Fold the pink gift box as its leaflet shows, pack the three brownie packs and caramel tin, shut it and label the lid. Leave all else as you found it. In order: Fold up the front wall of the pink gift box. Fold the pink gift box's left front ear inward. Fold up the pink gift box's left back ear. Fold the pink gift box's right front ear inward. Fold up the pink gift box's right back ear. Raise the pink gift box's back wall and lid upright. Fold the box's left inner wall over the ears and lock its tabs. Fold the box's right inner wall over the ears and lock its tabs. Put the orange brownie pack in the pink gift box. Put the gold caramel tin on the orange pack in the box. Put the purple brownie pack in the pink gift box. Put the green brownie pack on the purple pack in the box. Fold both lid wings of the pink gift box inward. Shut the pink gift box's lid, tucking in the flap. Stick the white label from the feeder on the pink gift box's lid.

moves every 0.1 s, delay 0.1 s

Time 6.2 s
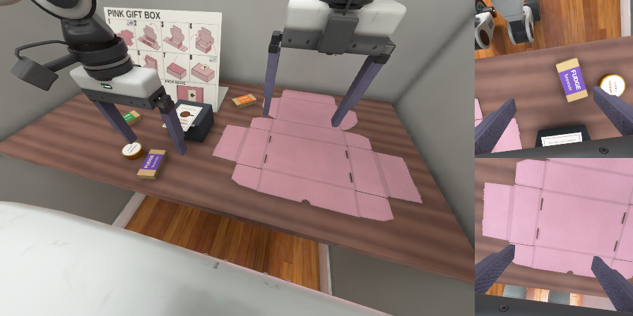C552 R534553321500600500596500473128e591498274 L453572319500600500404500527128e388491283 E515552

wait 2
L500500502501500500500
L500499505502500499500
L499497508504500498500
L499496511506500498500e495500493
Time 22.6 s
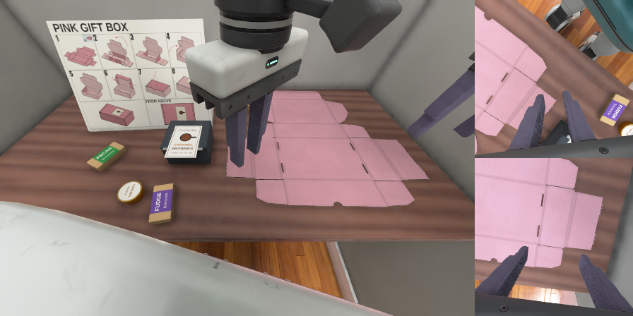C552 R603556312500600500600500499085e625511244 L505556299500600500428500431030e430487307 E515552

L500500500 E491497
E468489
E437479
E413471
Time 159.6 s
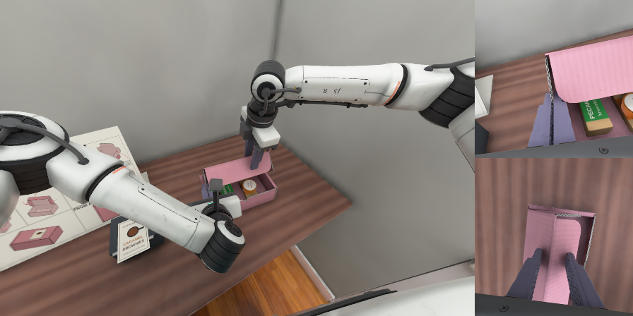C543 R512591348493597522533523409033e589523312 L475605333471550582595504531002e432533293 E487543

R498511507503501501490
hold
R501507501499501500500
hold
hold
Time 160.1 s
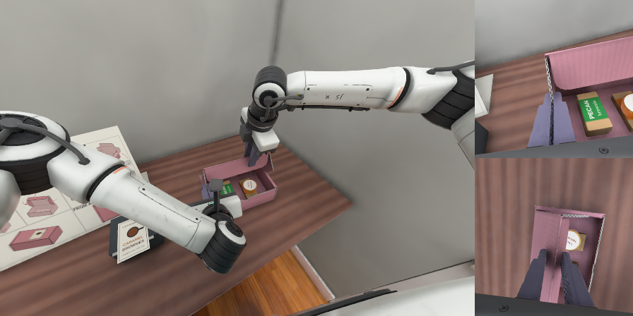C543 R511592349492596525532526409024e589523312 L475605333471550582595503531002e432533292 E487543

hold
R500501501500500500500 L500501501500500500500
hold
L500500501
hold
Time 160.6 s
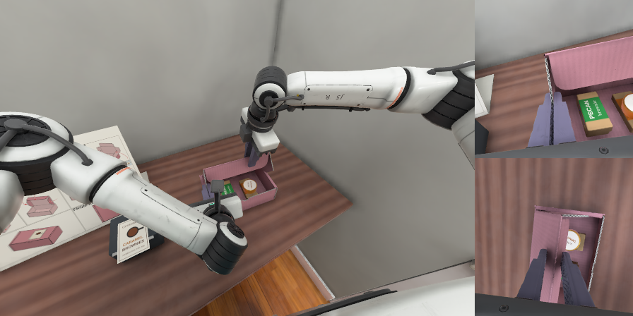C543 R511592349492596525533527409024e589523312 L475605333471550582595504532002e433533292 E487543

hold
L500501500498501498513
L501502498496502497500
R500501500 L502502493495502496500
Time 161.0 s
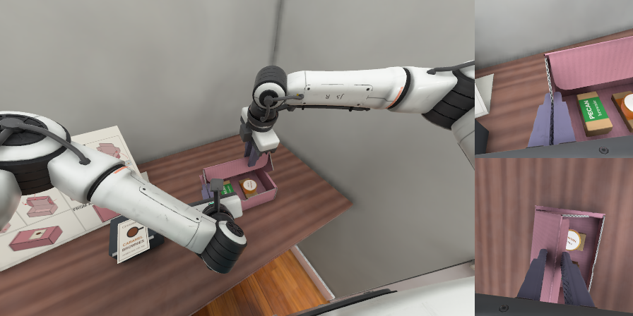C543 R511591349491596525533527409024e589523312 L475605333471551581595503531002e431532292 E487543

L504502487493502496513
L500501481485501494500
L494503475476500491504
L475501479476499488500
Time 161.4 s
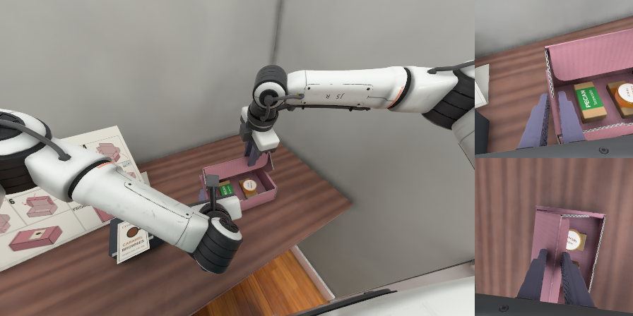C543 R511591349491596525533527409024e589523312 L476606326477566571596501529020e421530290 E487543

R501503500 L458497488479497486500e425487465
R502507498503501501500 L452492497481498484500e421488451
R504513496507501503500 L456487503485501482500e429495443
R505517493511501504500 L463487502492500480500e440503440
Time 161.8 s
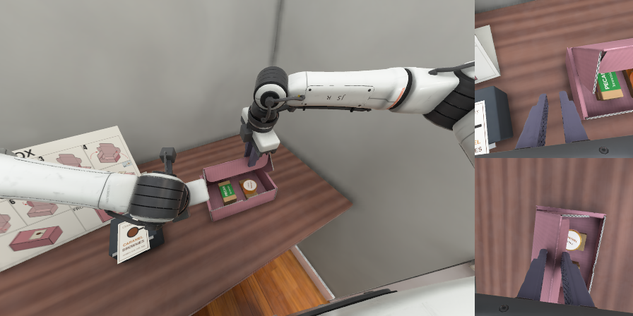C543 R512592348490595529532530410024e592524311 L459604322494588547594490532020e389525271 E487543

R506517491515501505500 L468490499498496479507
R506518490517501506500 L474495493504492477500
R505518491517501507500 L479497487508489474512
R505518492517500506500 L482498482509488473500
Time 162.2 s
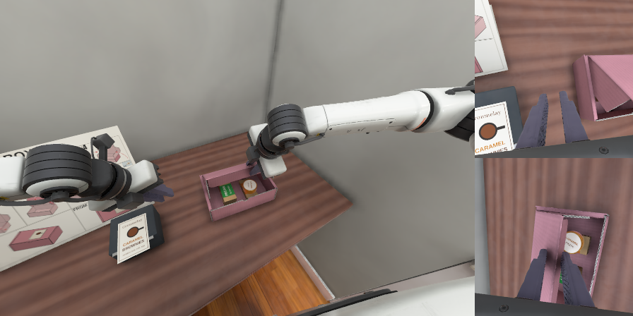C543 R513599344483585550528553420024e600530307 L446600320520586547583459538024e370533242 E487543

R504518492516500506500 L483499478508488472504
R504518493516501506500e503523499 L485500472507489472500e493511451
R503517494514501506521e495509503 L487500469506490473503e503506420
R502511495505500502500e493494504 L490499474506493478500e507509436
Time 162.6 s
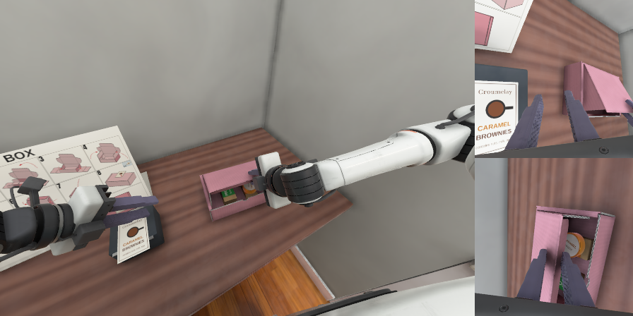C543 R515606341476568570522574436024e601538307 L440600309543567561552427544039e365538207 E487543

R502505495495499497500e497487501 L493502482503495486500e506504462
R502503496490499496500 L497501488501497490500e504498479
R502504496489499495500 L498503487501498491500
R502502497490499495500 L496502487501498491500
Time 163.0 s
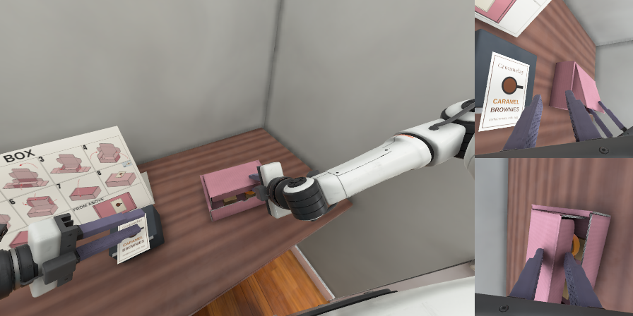C543 R515608339477572565525569432046e600532307 L437600301551553567531415543039e368538193 E487543

R502503497491499495500 L496502488501497491500
R502503496490499496522 L495504486501497490500
R503504493488500496500 L496506480502497488500
R503503493487500495500 L498505477503497486500e525529459
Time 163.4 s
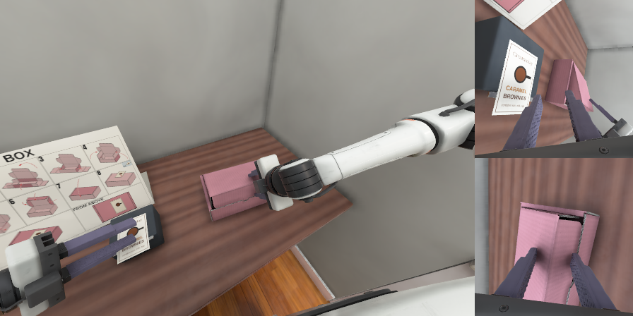C543 R516609337482583553530556423068e599528307 L434602295555545571516411543039e373543180 E487543

R503504492487500495500 L500505476503497485500e527525462
R503506492489500496504 L502506478502499486500e516509479
R502507494494500498500 L503507484502499488500e498490500
R501508496497500499500 L503509488501499491500e485479517
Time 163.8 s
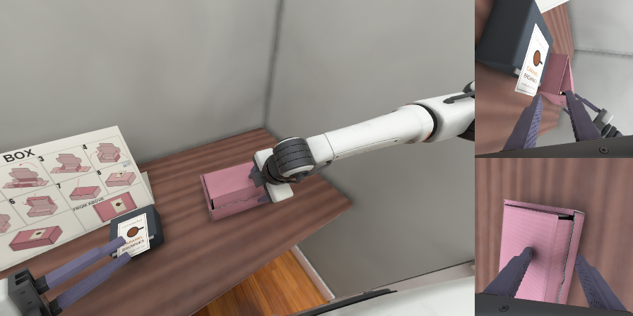C543 R517611334487591539533541415072e598526308 L435604285560529574495408540039e380548171 E487543

R501509497498500499500 L501510490501499492500e480477525
R501508497498500499500 L501509490501499492500e481482529
R501508498498500499500 L500508492501498493500e484488529
R501510498 L499505495501499496500e491494518
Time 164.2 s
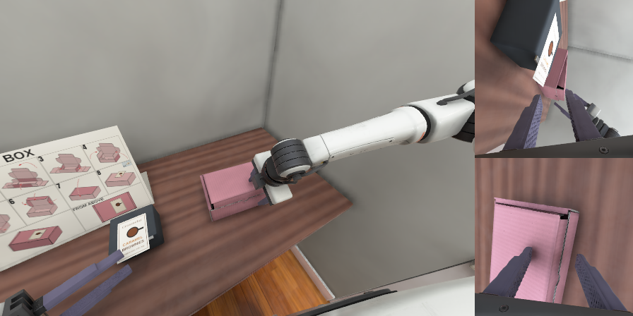C543 R518614333488592536533538414072e597527309 L435608280562520576483409539039e372540182 E487543

R501511498
R501512498
R501510498500500500491
R500491500e499491499
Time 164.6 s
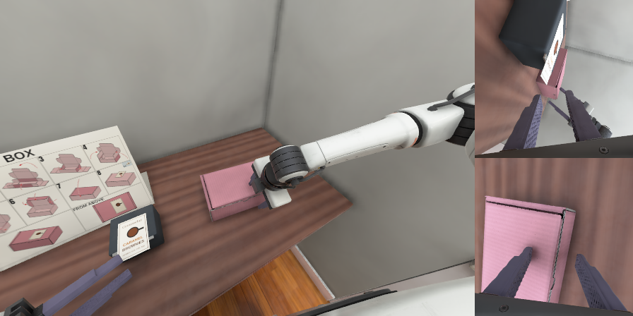C543 R518618332488593536533538414072e597530309 L435609279562518576480410538039e371540184 E487543

R499469503499500500481
R497460511497500500500
R496466518493500500485
R494471528489500501500
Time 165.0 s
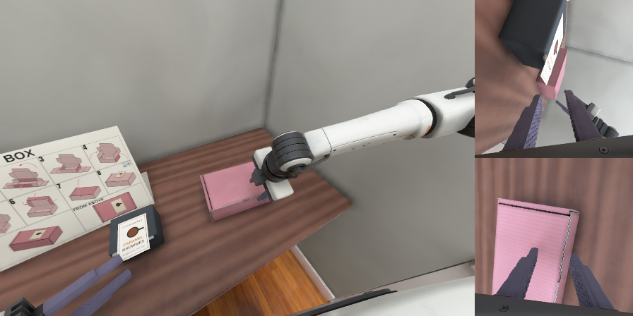C543 R517607335488594533533535412043e598522307 L435609280562518576480409538039e371540184 E487543

R492473536485500501489
R491473540483500502500
R490473540483500502500
R491475537485500501500
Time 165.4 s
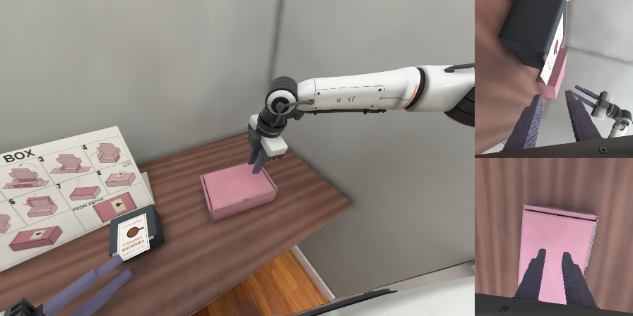C543 R514595351485598511532515407027e589520311 L435609279562519576481410538039e371540184 E487543

R492478532487500501500
R495486520492500501500
R499495508
hold
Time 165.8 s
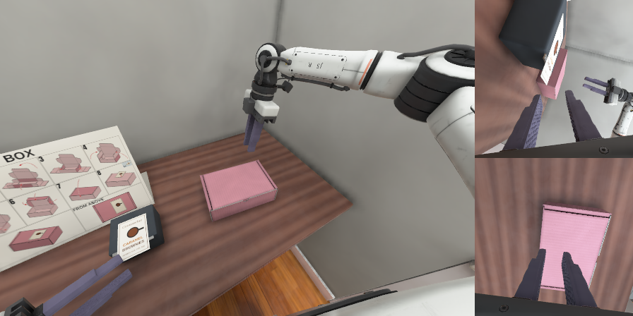C543 R511587361484598494533499406027e578521315 L435609279562519576480410538039e372540184 E487543

hold
hold
hold
R501500501
hold
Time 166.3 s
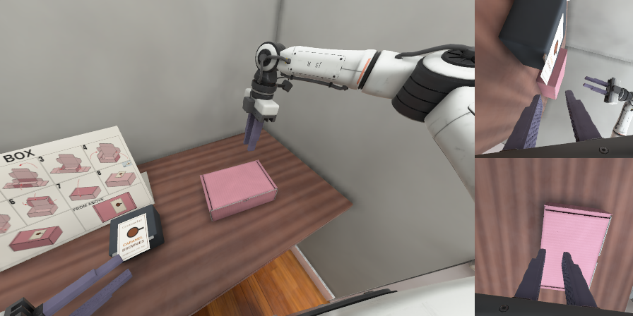C543 R511587362484599495533500406027e578521315 L435609279562519576481410538039e371540184 E487543

hold
hold
L498508504500499500500
L495515508500499500497
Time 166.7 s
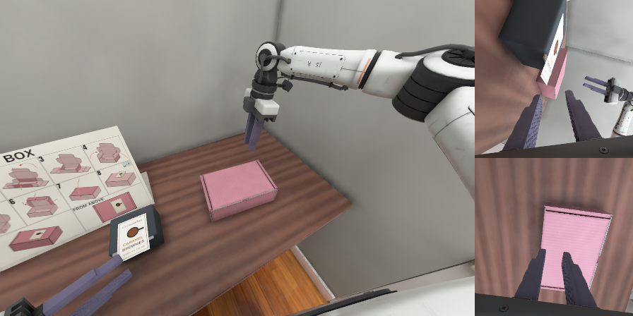C543 R512587362484599495533500405027e578521315 L434610280561519577480410538039e370540186 E487543

L493515511
L493511513
R500500500 L492505515
L492501515
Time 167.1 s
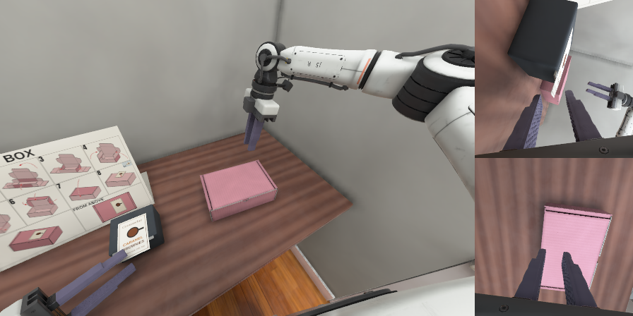C543 R512587362484599495533500405027e578521315 L431615286561518577480409538036e367541198 E487543

L495499510500499500464
L498497504
L499496501500500500500
L500503499
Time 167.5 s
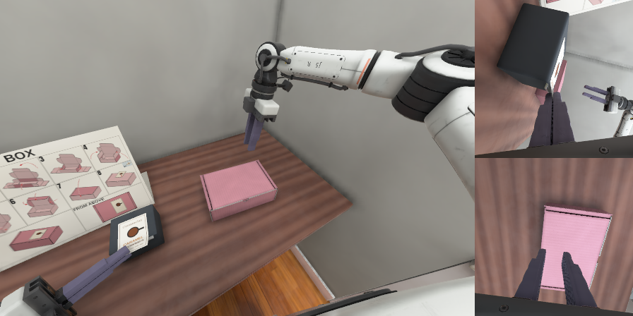C543 R511587362484599495533500405027e578521315 L430613289561517577480409537000e367541198 E487543

L500501499
L500500499e500498499
Re500499499 L500498499e500497500
L500495500e501497496
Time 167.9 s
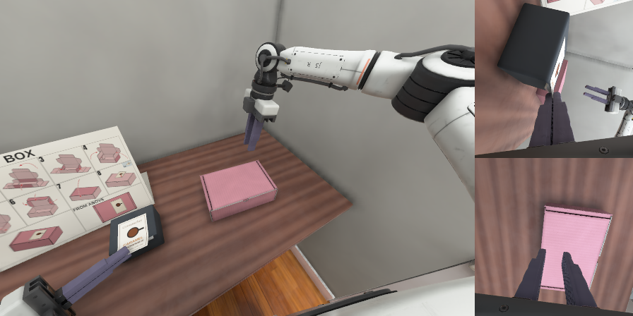C543 R512587362484599495533500405027e578521315 L430613289561518577480409537000e367540197 E487543

Re500500499 L499484502e503492487
L498470504e506488478
L503466506e508486478
L510465511
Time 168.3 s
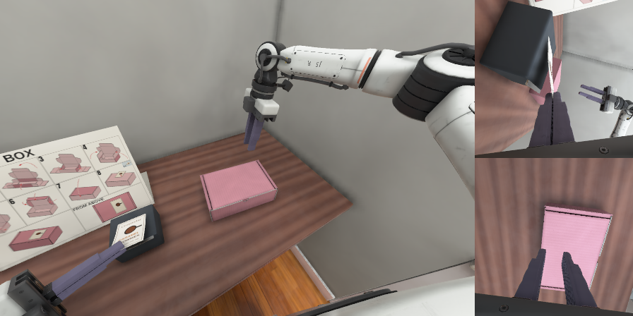C543 R511587362484599495533500405027e578520315 L430602290561519577480410538000e369536190 E487543

L526475521500501500500
L539485530501502500500
L544492532501503500500
L542497530500502500500
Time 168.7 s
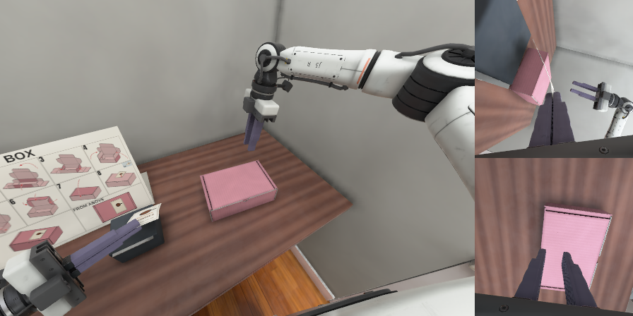C543 R512587362484599495533500405027e578520315 L445594301563518575481409538000e366540200 E487543

L541500529500502500500
L541500529500502500500
L542500530500502500500e504516559
L545500532e509512565
